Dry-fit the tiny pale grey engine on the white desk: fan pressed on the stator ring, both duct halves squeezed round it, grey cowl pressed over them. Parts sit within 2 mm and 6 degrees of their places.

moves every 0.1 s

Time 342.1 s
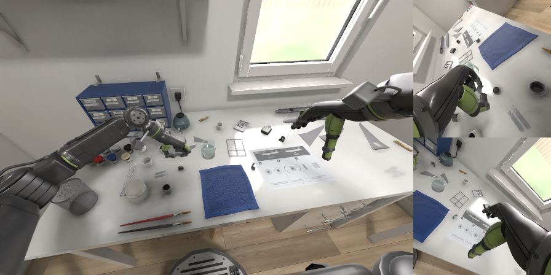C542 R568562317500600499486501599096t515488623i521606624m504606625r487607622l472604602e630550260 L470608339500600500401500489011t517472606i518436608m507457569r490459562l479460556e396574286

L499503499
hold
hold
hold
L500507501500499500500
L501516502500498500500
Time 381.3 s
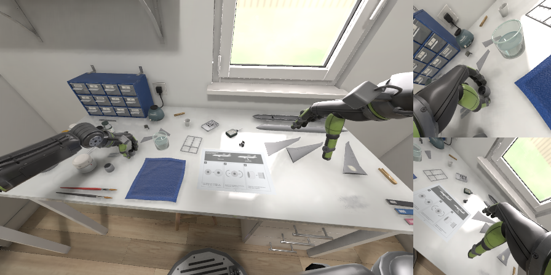C543 R569563315500600499486501599096t515488623i521606624m504606625r487607622l472604602e630551257 L412620356500600500489500401035t515478624i524430625m508426625r490459561l479461556e375563264

Lt500499500m498502500r500500502l500500503
Lt501498500m499500500r500501505l500500503
Lt501493499i499502500m500501500r500501504l500500501
Lt501500500i500499500m500502500l500500501
L500497500t500502500i500499500r500500501
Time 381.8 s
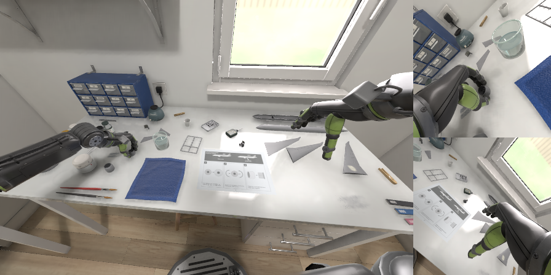C543 R569563315500600499486501599096t515488623i521606624m504606625r487607622l472604602e630551257 L412620356500600500489500401030t515475624i524430625m506429625r490460565l478461559e375563264

L500487500
L500474500
L499462499500502500500
L498456497500505500500t500507500i500493500m500493500
L493463489500511500500t500508500i500492500m500492500
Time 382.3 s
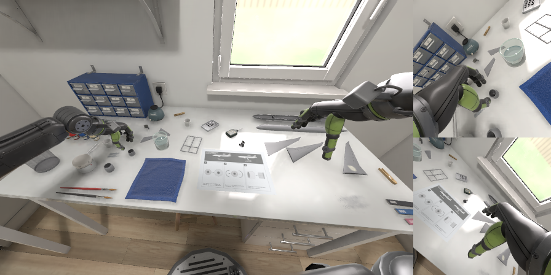C543 R569563315500600499486501599096t515488623i521606624m504606625r487607622l472604602e630551257 L411603355500600500483500401040t515480624i524426625m506425625r490460566l478461559e374558263

L486476479500516500500
L480488468500518500500
L477495463500518500500
L478500466500518500500
L482502472499517500500
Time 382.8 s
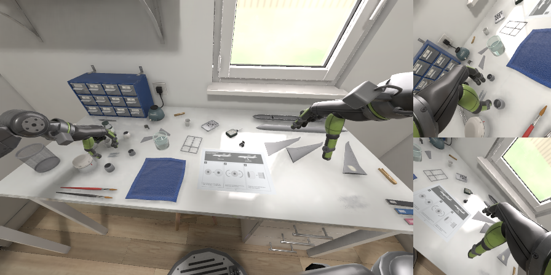C543 R569563315500600499486501599096t515488623i521606624m504606625r487607622l472604602e630551257 L401599339500600501451501413048t515485624i524422625m506421625r490460566l478461559e368557248

L488501480499513500500
L492500486499509500500
L496499493
L498500498500501500500
L500500500
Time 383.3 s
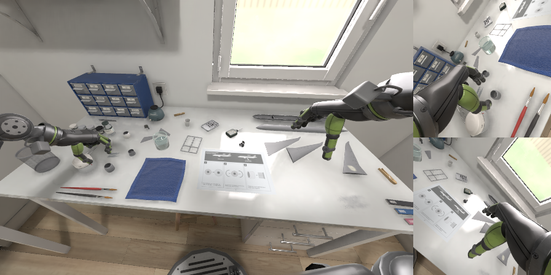C543 R569563315500600499487501599096t515488623i521606624m504606625r487607622l472604602e630551257 L398599334500600500442500419048t515485624i524422625m506421625r490460566l478461559e366557243

hold
hold
L500512500
L500524500
L500533501e500505500
L500534501
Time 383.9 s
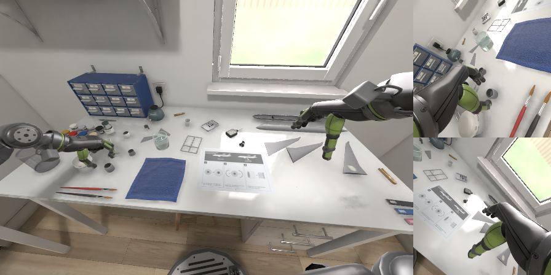C543 R569563315500600499486501599096t515488623i521606624m504606625r487607622l472604602e630552257 L398608334500600500442500419048t515485624i524422625m506421625r490460566l478461559e366559243

L500528500
L500521499
L500511500
hold
hold
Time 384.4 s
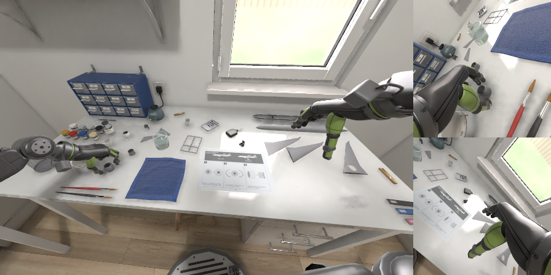C543 R569562315500600499486501599096t515488623i521606624m504606625r487607622l472604602e630552258 L398618335500600500442500418048t515485624i524422625m506421625r490460566l478461559e367561243

hold
Lt500495500i500505500m500505500
hold
Lt500495500i500505500m500505500
Lt500496500i500505500m500505500
Lt500497500i500504500m500504500
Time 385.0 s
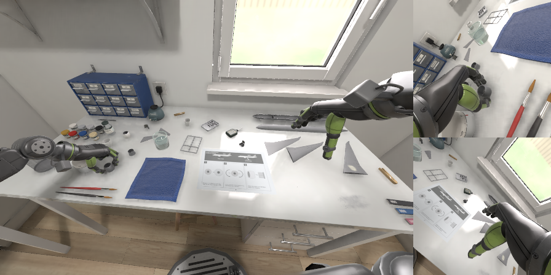C543 R569563315500600499486501599096t515488623i521606624m504606625r487607622l472604602e630552258 L398618335500600500442500418035t515478624i524429625m506429625r490460566l478461559e367561243

Lt500497500i500505500m500505500
Lt500496500i500505500m500504500
Li500505500m500504500
Lt500496500i500505500m500505500
Lt500499500i500501500m501500500
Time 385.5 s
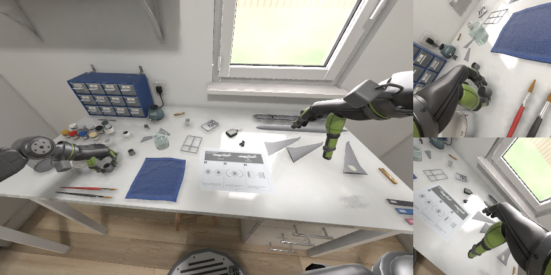C543 R569563315500600499486501599096t515488623i521606624m504606625r487607622l472604602e630552258 L398617335500600500442500418027t515476625i524435626m506434626r490460566l478461559e367561243

Lt500495499i499501499m500501499r500500499
Lt501490498i499503499m500503499r500500497l501500497
Lt501489498i499504499m499504499
Li500506499m500505499r500500497
Lm500506498r500500497l501499498
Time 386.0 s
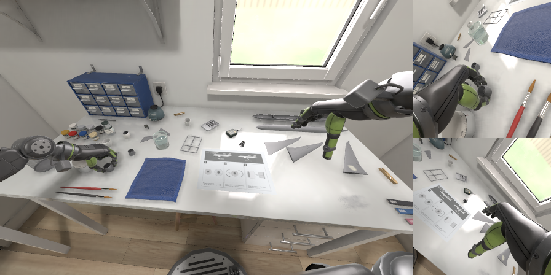C543 R569562315500600499486501599096t515488623i521606624m504606625r487607622l472604602e630552258 L398617335500600500442500418025t515474624i524434625m506434625r490460562l479461556e367561243

Ll501499498
Lr500500497l500500498
L500495499m500505498l500500498
L500487499r500500497l500500498
L500475501
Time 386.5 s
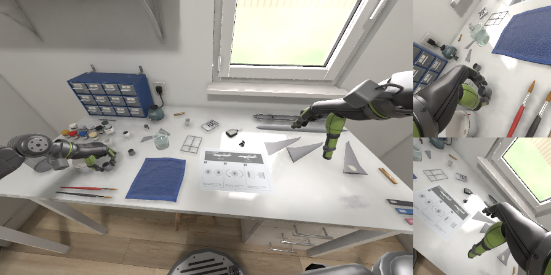C543 R569562315500600499486501599096t515488623i521606624m504606625r487607622l472604602e630552258 L397614334500600500442500418025t515475625i524435625m507434625r491460558l479460553e367560243

L500462502r499499498l500499498
L505462512
L514472529
L520487542t501490498r500498499l500499499e515497545
L521499546e519500547
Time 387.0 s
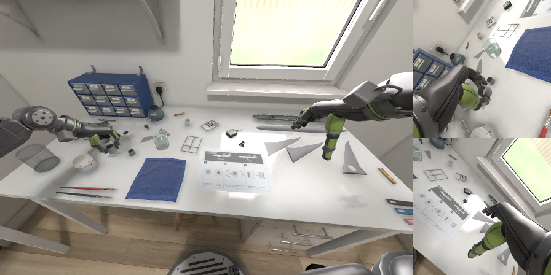C543 R569563315500600499487501599096t515488623i521606624m504606625r487607622l472604602e630551257 L404600348500600500442500419025t516475625i524435625m507434625r490458556l478458551e370558255

L518506539e518501538
L513506528500500500500
L507502516
hold
L500500500
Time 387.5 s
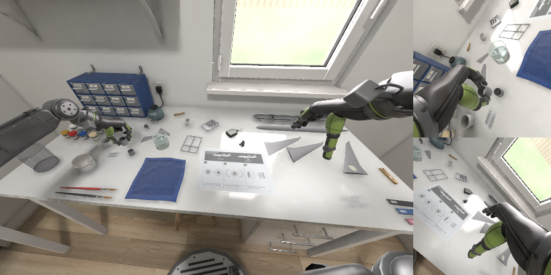C543 R569563315500600499486501599096t515488623i521606624m504606625r487607622l472604602e629552257 L409602358501600499442500419025t516475625i524435625m507434625r490457556l478458551e377558267

hold
hold
hold
L506507494
L512516490
L510519492
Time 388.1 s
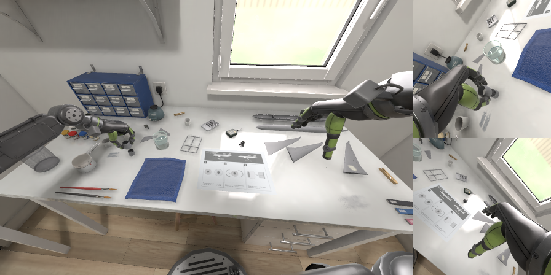C543 R569563315500600499486501599096t515488623i521606624m504606625r487607622l472604602e629552257 L412607356500600500442500419025t516475625i524435625m507434625r490457556l478458551e376559266

L504517496
L501510498
hold
L500499499
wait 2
L500500500
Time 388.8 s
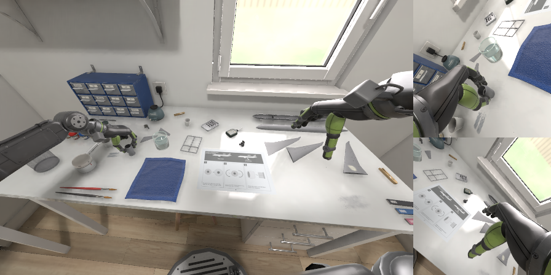C543 R569563315500600499486501599096t515488623i521606624m504606625r487607622l472604602e629552257 L413611356500600500442500419025t516475625i524435625m507434625r490457556l478458551e376561266

L500502501
L500503502
L499503501
L499504500
L500505499
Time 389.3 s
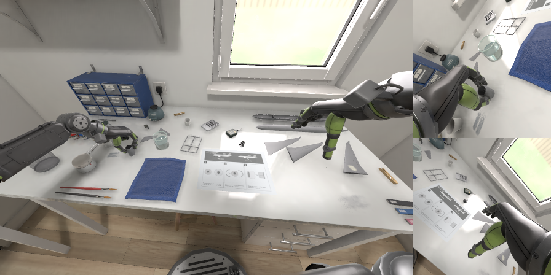C543 R569563315500600499486501599096t515488623i521606624m504606625r487607622l472604602e629552257 L412613357501600500442500418025t516475625i524435625m507434625r490457556l478458551e376562266

L500505499
L500505499500501501500
L500505499
L500505500
L500504500
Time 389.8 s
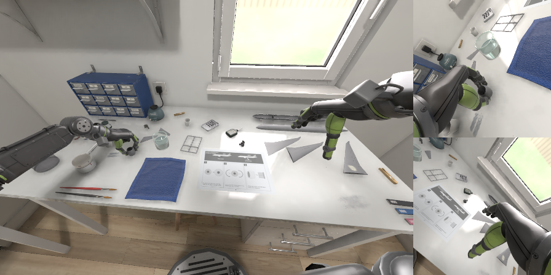C543 R569563315500600499486501599096t515488623i521606624m504606625r487607622l472604602e629552257 L412617357500600499441499419025t516475625i524435625m507434625r490457556l478458551e377564266

hold
hold
L500499499
L500500499t502486496i498507498m499506498
L499501499t502485496
L499502499
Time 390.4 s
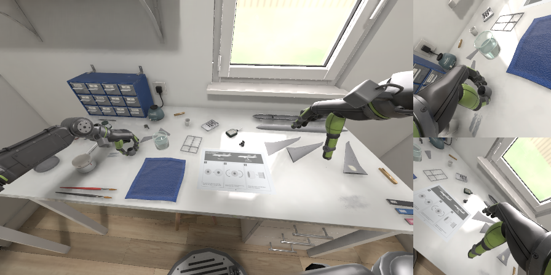C543 R569563315500600499486501599096t515488623i521606624m504606625r487607622l472604602e629552257 L412617357500600500441500419024t516474624i523435625m506434625r490457556l478458551e377564266

L500503499i499508498m500506498
L500504499
hold
L500503499500500500500
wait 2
L500500500500500500500t500490498i499505499m500504499
Lt500497500i500502500m500501500
Lt500501500i500499500m500499500
Lt500503500i500497500m500497500
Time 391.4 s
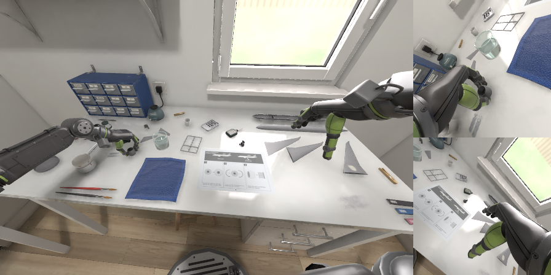C543 R569563315500600499487501599096t515488623i521606624m504606625r487607622l472604602e629552257 L412618357500600501442500419027t516476625i524434626m506434625r490457556l478458551e377564266

Lt500505500i500493500m500494500
Lt500505500i500492500m500493500r500502503l500501501
Lt499502500i500495500m500496500r500502506l501502505
Li500499500r500501504l500502504
L500497499t499502500i500497500m500497500r500500502l500501506
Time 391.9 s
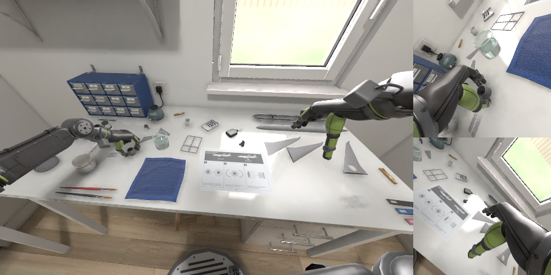C543 R569563315500600499486501599096t515488623i521606624m504606625r487607622l472604602e629552257 L412618357500600500442500419039t515480625i524426626m506427625r490459561l478460555e377564266

L500491499r500500502l500501504
L499485499t500506500i500494500m500494500l501501504
L499479499t500509500i500492500m500491500r500500502l501500502
L500472499r500500502
L501461495r500500502
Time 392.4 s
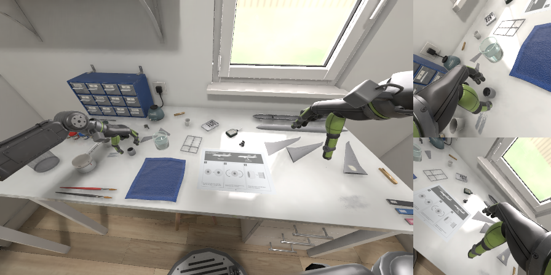C543 R569563315500600499486501599096t515488623i521606624m504606625r487607622l472604602e630552257 L412609356500600501441500419057t515489625i524417626m506417625r490459564l479461560e376561266

L502454489r500500502
L503455479
L504461473e489484482
L503471477499500499500e493486485
L502482484
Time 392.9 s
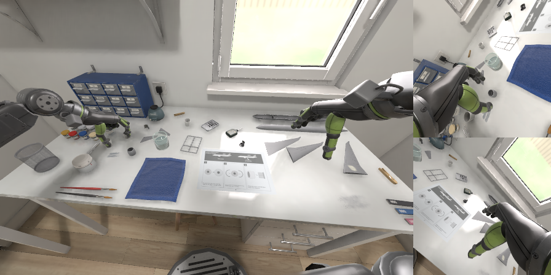C543 R569563315500600499486501599096t515488623i521606624m504606625r487607622l472604602e629552257 L414588346500600501441500419059t515490625i524416626m506416625r490459566l479461560e372553259

L502492492
L500497498
hold
hold
hold
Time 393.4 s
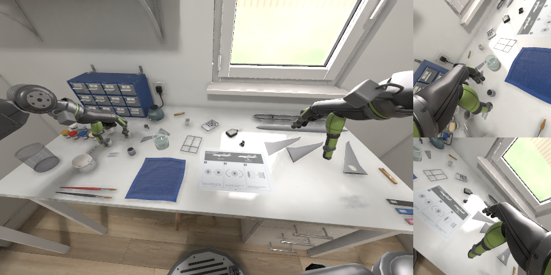C543 R569562315500600499486501599096t515488623i521606624m504606625r487607622l472604602e629552258 L414586344500600500441500419059t515490625i524416626m506416625r490459566l479461560e371552258

hold
hold
hold
hold
hold
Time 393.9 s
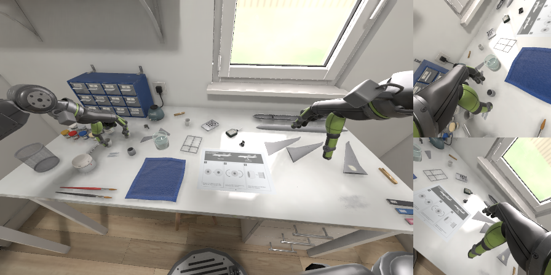C543 R569562315500600499486501599096t515488623i521606624m504606625r487607622l472604602e629552258 L414586344500600500441500419059t515490625i524416626m506416625r490459566l479461560e371552258

done
